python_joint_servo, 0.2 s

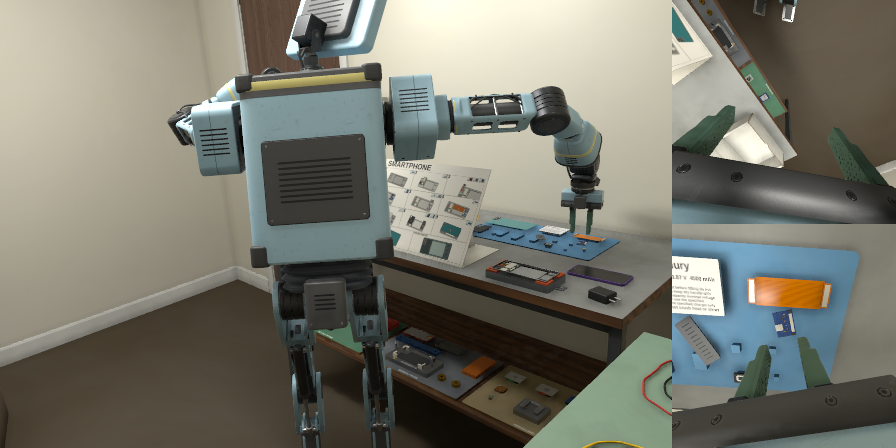R joints 62 95 -94 67 -65 52 -7, 209 -755 55, 2 1 -100, -50 -87 -1, 33. L joints 101 37 -66 111 -81 112 -104, 400 163 364, 0 0 -100, 0 100 0, 110. Torso joints 500. Base. Camera -1405 -126 613, 96 7 -29, 4 -100 -9
right.servo_j([1.088, 1.660, -1.639, 1.174, -1.140, 0.905, -0.117])
right.gripper.move(0.033)
left.servo_j([1.768, 0.645, -1.151, 1.939, -1.419, 1.956, -1.819])
left.gripper.move(0.110)
torso.move(0.500)
base.move(0.000, 0.000, 0.000)

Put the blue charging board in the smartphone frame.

right.servo_j([1.081, 1.589, -1.642, 1.066, -1.114, 0.912, -0.135])
left.servo_j([1.767, 0.647, -1.150, 1.942, -1.418, 1.956, -1.818])
